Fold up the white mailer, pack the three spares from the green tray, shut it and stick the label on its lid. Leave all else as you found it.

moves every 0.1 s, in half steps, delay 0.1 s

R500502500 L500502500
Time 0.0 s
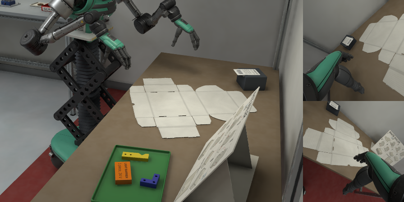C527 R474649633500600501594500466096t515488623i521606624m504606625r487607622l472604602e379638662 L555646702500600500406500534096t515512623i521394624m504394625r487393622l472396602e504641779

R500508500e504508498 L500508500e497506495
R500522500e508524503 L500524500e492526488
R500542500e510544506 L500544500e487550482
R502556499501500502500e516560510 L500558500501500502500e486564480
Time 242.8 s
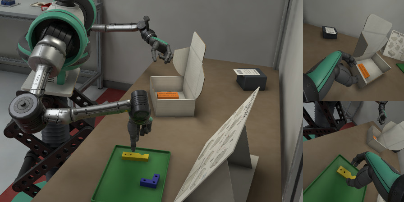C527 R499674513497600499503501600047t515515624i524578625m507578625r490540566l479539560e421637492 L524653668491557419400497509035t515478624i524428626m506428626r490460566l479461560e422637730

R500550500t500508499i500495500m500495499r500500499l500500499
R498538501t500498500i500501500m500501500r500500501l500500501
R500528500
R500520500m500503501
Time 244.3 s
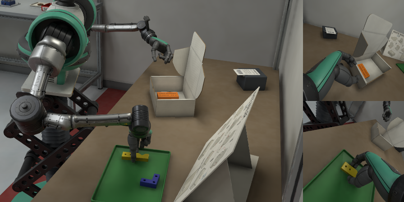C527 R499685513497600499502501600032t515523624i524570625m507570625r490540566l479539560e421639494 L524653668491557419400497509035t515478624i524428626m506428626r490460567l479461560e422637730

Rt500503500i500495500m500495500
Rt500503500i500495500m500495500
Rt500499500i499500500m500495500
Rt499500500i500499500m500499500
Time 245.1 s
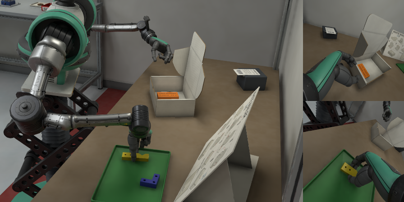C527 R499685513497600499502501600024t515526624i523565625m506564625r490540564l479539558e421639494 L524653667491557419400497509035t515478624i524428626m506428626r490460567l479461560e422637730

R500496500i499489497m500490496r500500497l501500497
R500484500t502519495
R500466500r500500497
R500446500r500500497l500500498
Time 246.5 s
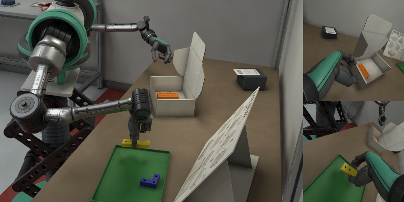C527 R499671513497600499502501600023t515526624i524564625m507564625r490541557l478541551e422637492 L524653668491557419400497509035t515478624i524428626m506428626r490460567l479461560e422637730

R504452505
R508438512500502500500e518476487
R523442533500510500500e523472484
R540460559500516500500
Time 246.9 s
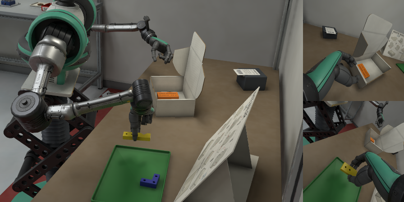C527 R500663514497600499503501600023t515526624i524564625m506564625r490543556l478542551e424635491 L524653667491557419400497509035t515478624i524428626m506428626r490460567l479461560e422637730

R560482586500524500500
R573496604500528500500
R571504605499528498500
R564506594501526497500
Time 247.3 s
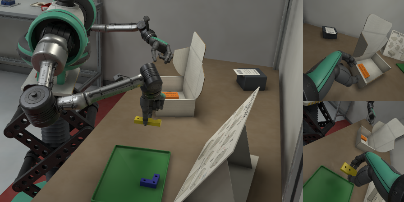C527 R511657530496600498517502599023t515526624i524564625m506564625r490543556l478542551e433627487 L524653667491557419400497509035t515478624i524428626m506428626r490460566l479461560e422637730

R561506588503526496500e562512514
R571506599503528496500e580568541
R578506618503530496500e595586563
R571506628500528496500
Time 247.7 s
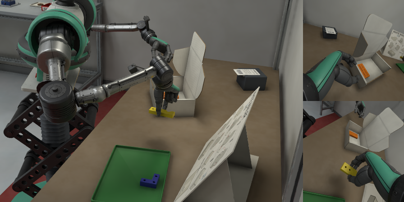C527 R524658548496600499535502594023t515526624i524564625m506564625r490543556l478542551e447627489 L523653667491557419400497509035t515478624i524428626m506428626r490460566l479461560e422636730

R555506636500524496500
R529508642498516496500
R508508643501510497500
R492508642
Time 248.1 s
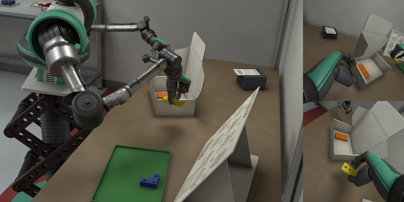C527 R535659574496600499549503587023t515526624i524564625m506564625r490543556l478542551e465639503 L524654668491557419400497509035t515478624i524428626m506428626r490460566l479461560e422636730

R486512631
R485522610
R489540581
R492568546
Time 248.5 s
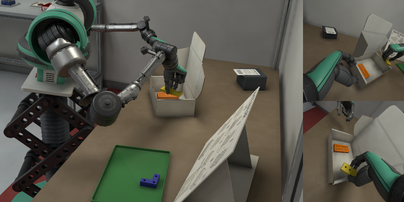C527 R533661600497600499550503586023t515526624i524564625m506564625r490543556l478542551e475644518 L524653668491557419400497509035t515478624i524428626m506428626r490460566l479461560e422636730

R494586521
R495586504
R498572501
R498554501
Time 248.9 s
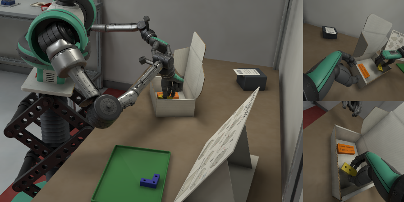C527 R532676606497600499550502586023t515526624i524564625m506564625r490543556l478542551e473650521 L524653668491557419400497509035t515478624i524428626m506428626r490460566l479461560e422636730

R498540501
R500528500
R499520498
R499512498
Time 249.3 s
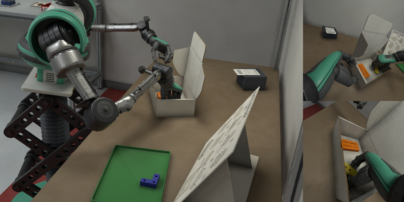C527 R532685606497600499550502586023t515526624i524564625m506564625r490543556l478542551e470652521 L524653668491557419400497509035t515478624i524428626m506428626r490460567l479461560e422636730

hold
hold
R500502500
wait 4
R500502500
hold
hold
Rt502517495i498491497m500493497
Rt501507498i499496499m500497499
Rt500499500i500501500m500501500
Rt500499500
Rt500499500i500502500m500502500
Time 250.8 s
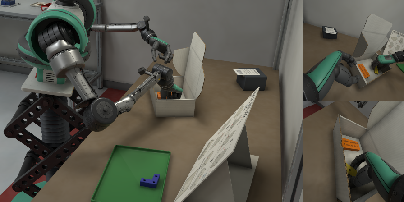C527 R532685606497600499550502586026t515525624i524566626m507565626r490543556l478542551e470652521 L524653668491557419400497509035t515478624i524428626m506428626r490460566l479461560e422636730

Rt500498500i500502500m500502500
Rt500496500i500505500m500505500
Rm500506500r500499502l500500503
Rt500499500m500504500r500498506l501498505
Rt500501500r500499504l501497505
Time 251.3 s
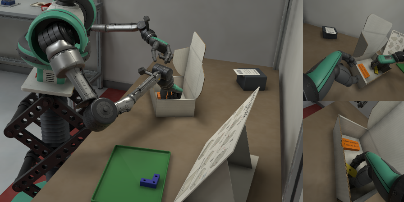C527 R532685606497600499550502586035t515521624i524571626m507571626r490542557l478542552e470652521 L524653668491557419400497509035t515478624i524428626m506428626r490460567l479461560e422636730

Rr500497504l501498504
R500490500r500498503l500500503
R500474500r500498503l500500502
R500438500r500500502l500500502
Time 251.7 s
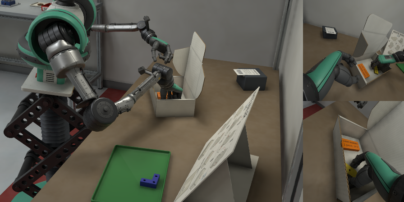C527 R532684606498600499550502586034t515522624i524571626m507571626r490539563l479540558e470652521 L524653668491557419400497509035t515478624i524428626m506428626r490460566l479461560e422636730

R502408499r500500502
R505396487r500501501
R505408469r500501501
R510440429r500501501
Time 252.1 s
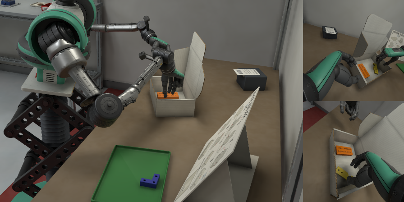C527 R532666604498600499551502586034t515522624i524571626m507571626r490539565l478539559e474648521 L524653668491557419400497509035t515478624i524428626m506428626r490460566l479461560e422636730

R516468392
R517490362
R514494351
R502496345498498501500
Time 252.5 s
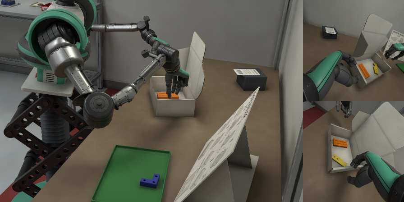C527 R535659582498600500551501586034t515522624i524571626m507571626r490540566l478539559e470642510 L524653668491557419400497509035t515478624i524428626m506428626r490460566l479461560e422636730

R489496345498494501500
R472500347499492503500
R458502351499492503500
R456502364499492503500
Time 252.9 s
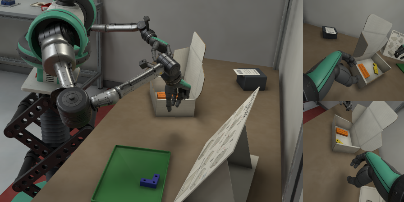C527 R532658552498600499548501588034t515522624i524571626m507571626r490540566l478539559e454632494 L524653668491557419400497509035t515478624i524428626m506428626r490460567l479461560e422636730

R460500382499492503500e428436462
R464500391501492502500e441482484
R462500381499492503500e445524500
R455502362499492503500e451540508
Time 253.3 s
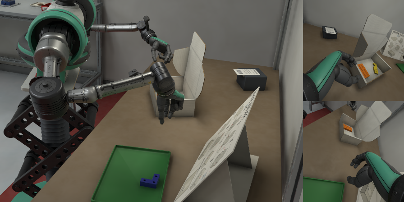C527 R524657528499600500543501590034t515522624i524571626m507571626r490540566l478539559e439621486 L523653668491557419400497509035t515478624i524428626m506428626r490460566l479461560e422636730

R450500351499492503500e460532509
R448502347499490503500e471516505
R450502353499490503500e485502501
R455508362497492504500e494490496
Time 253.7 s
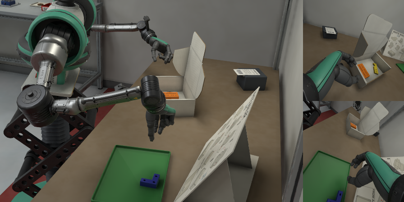C527 R514656499499600500537500593034t515522624i524571626m507571626r490540566l478539559e430628487 L523653667491557419400497509035t515478624i524428626m506428626r490460567l479461560e422637730

R464526395497494504500
R475544430
R485552465499498503500
R493548486
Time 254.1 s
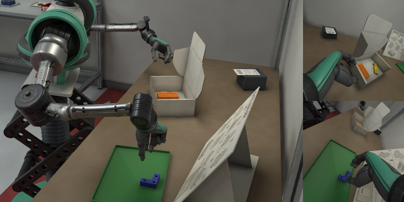C527 R508661480498600500534501594034t515522624i524571626m507571626r490540566l478539559e429628487 L524653667491557419400497509035t515478624i524428626m506428626r490460566l479461560e422637730

R499530498
R498514501
R500504500
hold
hold
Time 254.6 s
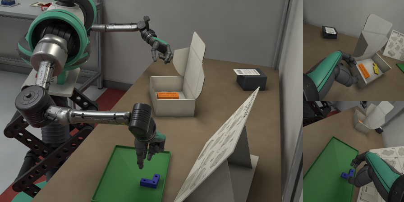C527 R507666479498600499533501594034t515522624i524571626m507571626r490540566l478539559e429629488 L524653668491557419400497509035t515478624i524428626m506428626r490460567l479461560e422637730

R502514499t500497500i500504500m500504500
R504530498
R507554496i500503500
R509570496
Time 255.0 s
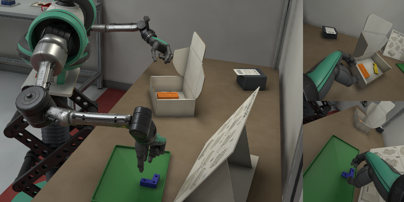C527 R508670479498600499533502594040t515520624i524575626m507575626r490540566l478539559e429629488 L524653668491557419400497509035t515478624i524428626m506428626r490460566l479461560e422637730

R507570496
R502558499
R500542500e501502502
R498530501
